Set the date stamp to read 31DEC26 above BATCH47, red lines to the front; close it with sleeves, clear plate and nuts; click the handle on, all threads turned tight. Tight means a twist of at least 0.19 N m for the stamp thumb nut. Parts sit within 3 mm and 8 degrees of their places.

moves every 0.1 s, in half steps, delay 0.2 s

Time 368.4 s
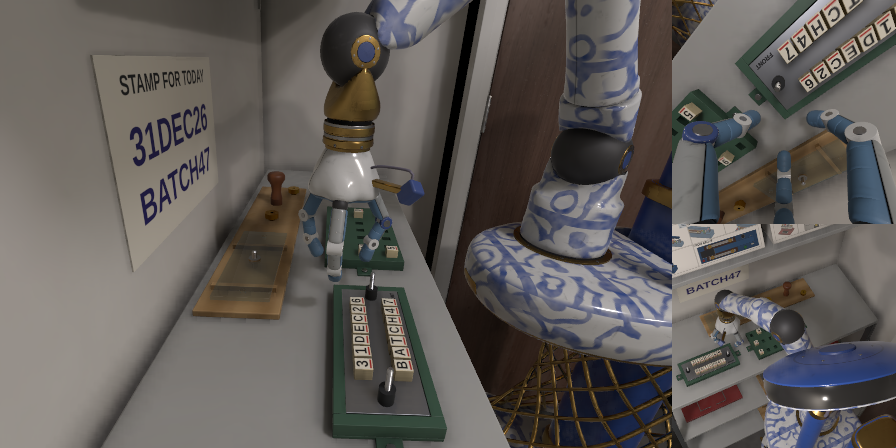C524 R502561361500600501406500465065t500459646i535520647m465520647e571457380

R401500557499530502500t500481500i517509500m483510500
R404504554499528502500t500484500i514508499m486508499
R412510548499526502500
R435516535499520502500i505503500
R463520521499514502500t500499500i502501500m498501500
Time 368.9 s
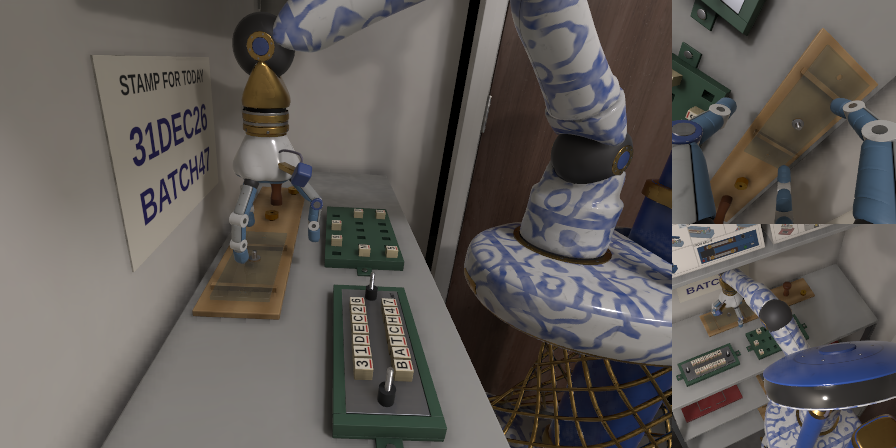C524 R476561376501600500400501490120t500431647i558534647m441534647e553468381

R485516508
R495508503
R497502501
hold
hold
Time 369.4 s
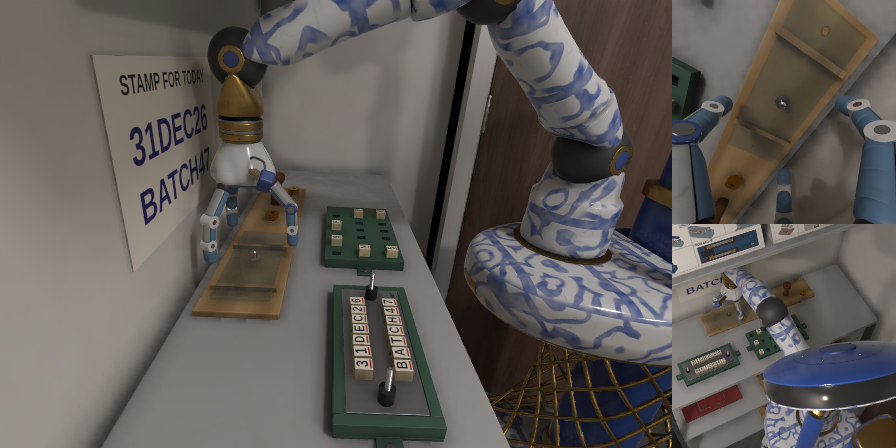C524 R468565380500600500400500499126t500429647i561535647m438536647e545476382

hold
R501510503500502500500t500503500i498499500m502499500e500504494
R502520507t500507501i492496502m507496502e496506492
R501526504t500502500i498499500m502499500
R501524504t500505501i493496501m507496501
R500516500t500498499i502501499m498501499
R500506500
